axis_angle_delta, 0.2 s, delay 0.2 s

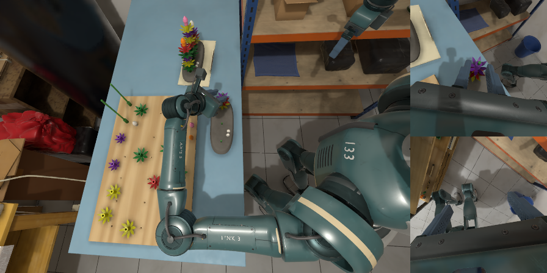R 307 -282 200, 0 0 -100, 0 -100 0, 110. L 485 101 130, 4 -77 -64, -100 -6 0, 30. Base. Camera 234 335 681, 30 -17 -94, -68 -73 -9

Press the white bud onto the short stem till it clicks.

right position: 0.0 0.0 0.0
left position: 1.4 6.6 2.2; rotation: 0.00 -0.01 1.00 7.9; gripper: 3.5
base: 0.0 0.0 0.0
